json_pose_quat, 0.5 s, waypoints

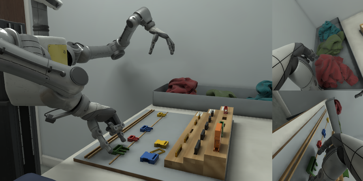R 406 -344 38, 53 -21 -82, 41 91 3, 43, tips 12 10 134, 16 91 135, 7 47 80, -10 44 71. L 591 325 294, 0 0 -100, -100 0 0, 104, tips 9 10 133, 25 -112 135, 6 -113 135, -11 -113 131. Base. Camera 490 -987 329, -3 98 -19, 100 3 0
{"right": {"position": [0.406, -0.344, 0.038], "rotation": [0.297, 0.206, 0.931, -0.047], "gripper": 0.043, "thumb": [0.012, 0.010, 0.134], "index": [0.016, 0.091, 0.135], "middle": [0.007, 0.047, 0.080], "ring": [-0.010, 0.044, 0.071]}, "left": {"position": [0.591, 0.325, 0.294], "rotation": [0.001, 0.707, -0.707, -0.001], "gripper": 0.104, "thumb": [0.009, 0.010, 0.133], "index": [0.025, -0.112, 0.135], "middle": [0.006, -0.113, 0.135], "ring": [-0.011, -0.113, 0.131]}, "base": [0.000, 0.000, 0.000]}

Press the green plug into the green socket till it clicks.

{"right": {"position": [0.405, -0.345, 0.027], "rotation": [0.296, 0.206, 0.931, -0.048], "gripper": 0.040, "thumb": [0.012, 0.011, 0.134], "index": [0.016, 0.088, 0.135], "middle": [0.007, 0.047, 0.079]}, "left": {"position": [0.591, 0.324, 0.294]}}
